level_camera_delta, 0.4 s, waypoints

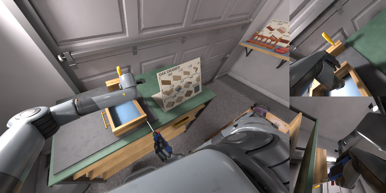R 83 588 163, -50 -3 87, -71 -56 -43, 35, tips 2 21 121, 25 67 124, 6 78 124, -14 68 121. L -120 503 473, -1 100 0, 48 0 -88, 37, tips 17 -20 123, 26 -73 125, 6 -73 125, -15 -73 121. Base. Camera 634, 0 75 66, 100 0 0

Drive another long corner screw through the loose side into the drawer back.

R500499500500500500485t515545483i498477491m501484496r500495499 L487511537501500500501t500501500i500500500m500500500r500500500 B500500500
